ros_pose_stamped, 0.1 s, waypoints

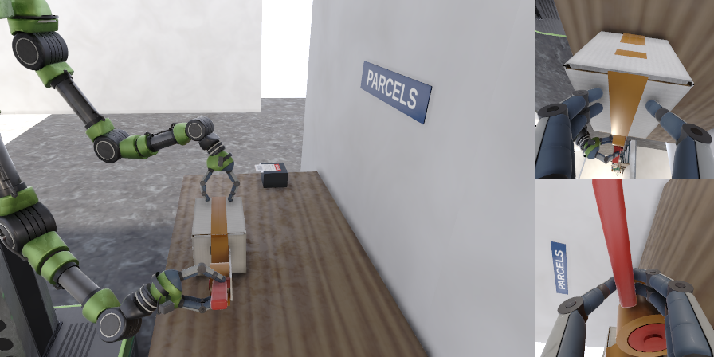R 640 -459 151, 100 5 -4, -2 -31 -95, 16, tips 0 -15 145, 12 17 145, -12 18 146. L 644 -56 169, -7 -43 -90, 100 0 -8, 59, tips 0 38 145, 12 -38 147, -12 -38 147. Base. Camera 651 -1118 744, 13 89 -43, 99 -13 3
right_pose: {position: {x: 0.6396, y: -0.4585, z: 0.1514}, orientation: {x: -0.593, y: 0.409, z: -0.551, w: 0.422}}
right_gripper: {position: 0.0157}
right_thumb: {thumb_x: 0.0000, thumb_y: -0.0154, thumb_z: 0.1450}
right_index: {index_x: 0.0115, index_y: 0.0169, index_z: 0.1454}
right_middle: {middle_x: -0.0115, middle_y: 0.0180, middle_z: 0.1463}
left_pose: {position: {x: 0.6443, y: -0.0559, z: 0.1693}, orientation: {x: 0.684, y: 0.695, z: -0.182, w: 0.127}}
left_gripper: {position: 0.0585}
left_thumb: {thumb_x: 0.0000, thumb_y: 0.0378, thumb_z: 0.1451}
left_index: {index_x: 0.0115, index_y: -0.0379, index_z: 0.1469}
left_middle: {middle_x: -0.0115, middle_y: -0.0377, middle_z: 0.1470}
base: {forward: 0.0000, left: 0.0000, turn_left: 0.000}

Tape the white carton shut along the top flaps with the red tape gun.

right_pose: {position: {x: 0.6398, y: -0.4451, z: 0.1417}, orientation: {x: -0.590, y: 0.415, z: -0.547, w: 0.425}}
right_gripper: {position: 0.0018}
right_thumb: {thumb_x: 0.0000, thumb_y: 0.0076, thumb_z: 0.1343}
right_index: {index_x: 0.0115, index_y: -0.0040, index_z: 0.1365}
right_middle: {middle_x: -0.0115, middle_y: -0.0049, middle_z: 0.1364}
left_pose: {position: {x: 0.6414, y: -0.0550, z: 0.1604}, orientation: {x: 0.683, y: 0.696, z: -0.189, w: 0.116}}
left_gripper: {position: 0.0610}
left_thumb: {thumb_x: 0.0000, thumb_y: 0.0408, thumb_z: 0.1471}
left_index: {index_x: 0.0115, index_y: -0.0378, index_z: 0.1470}
left_middle: {middle_x: -0.0115, middle_y: -0.0376, middle_z: 0.1470}
base: {forward: 0.0004, left: -0.0002, turn_left: 0.000}
